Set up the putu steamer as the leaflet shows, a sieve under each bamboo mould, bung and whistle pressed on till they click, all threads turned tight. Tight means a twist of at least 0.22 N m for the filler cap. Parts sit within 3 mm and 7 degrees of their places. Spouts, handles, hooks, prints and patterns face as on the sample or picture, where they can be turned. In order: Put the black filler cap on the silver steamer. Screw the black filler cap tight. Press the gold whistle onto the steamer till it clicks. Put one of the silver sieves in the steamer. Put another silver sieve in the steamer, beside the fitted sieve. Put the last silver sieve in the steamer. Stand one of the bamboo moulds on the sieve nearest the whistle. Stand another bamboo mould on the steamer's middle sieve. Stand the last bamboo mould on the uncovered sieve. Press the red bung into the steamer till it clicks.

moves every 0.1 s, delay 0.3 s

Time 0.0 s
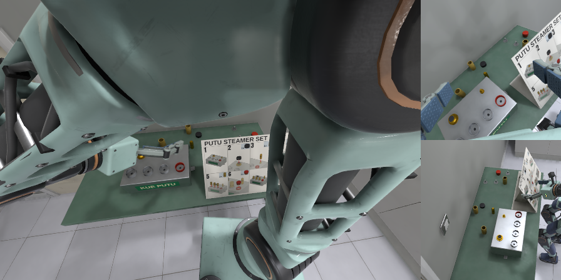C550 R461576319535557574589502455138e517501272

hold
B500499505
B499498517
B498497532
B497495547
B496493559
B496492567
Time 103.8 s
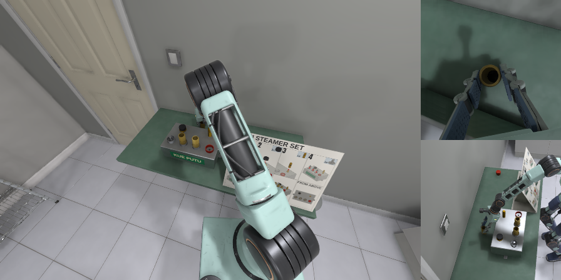C550 R484660422487590542596500528035e498541325

R500486500500499500500
R500470500500498500500
R500458499500498500500
R499453499500498500500
R497451497499497500500
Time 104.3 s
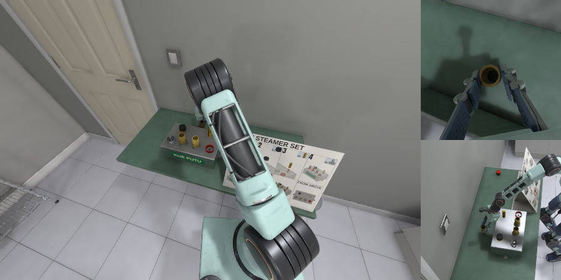C550 R484656422487590542596500529035e498540324

R493453492499496500500e505477480
R483465481500495500500e502477477
R473478471500494500500e497479474
R468487465500493499500e495482474
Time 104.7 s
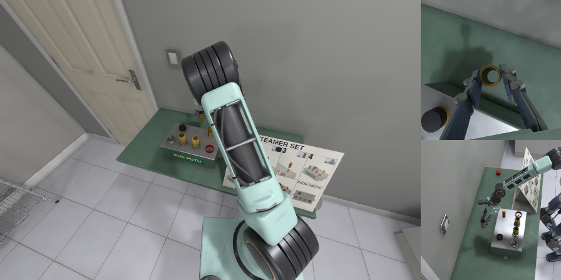C550 R483636421485590541594501533035e499530317

R466490463500493500500
R466492463499493500500
R467493463499493500500
R467493463499493500500
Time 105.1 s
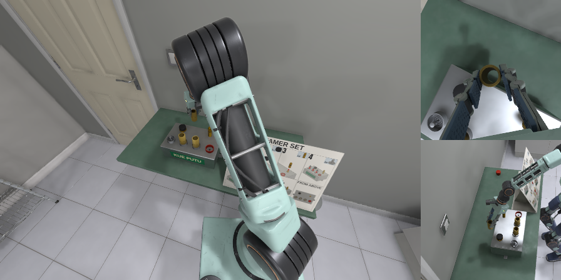C550 R472626408482590540591500542035e498521306

R466492462500493500500
R466493463500492500500
R467496465499493500500
R474508472499495500500
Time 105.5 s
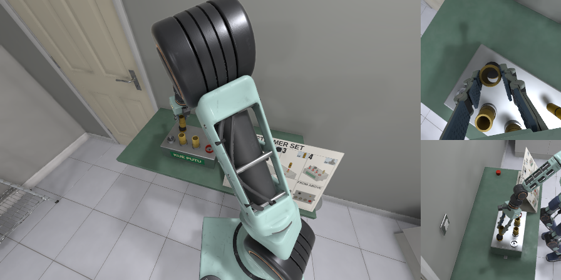C550 R457623391478590538586500551035e496515295

R482520479499496500500
R490523489
R497517497500499501500
R500508500
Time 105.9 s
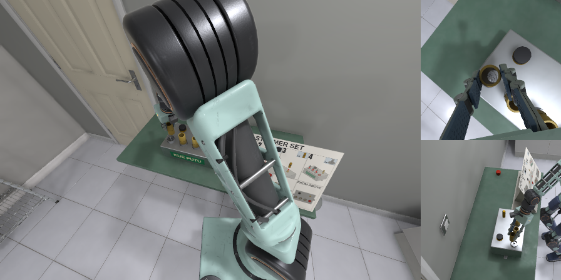C550 R445624378475590535581500558035e494512287

hold
hold
R500500500
R500501500
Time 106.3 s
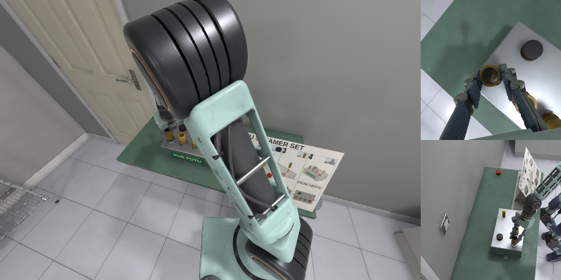C550 R443630376473590535580501560035e493514289

R500503500
R500505500
R500505500
R500505499
R500506499
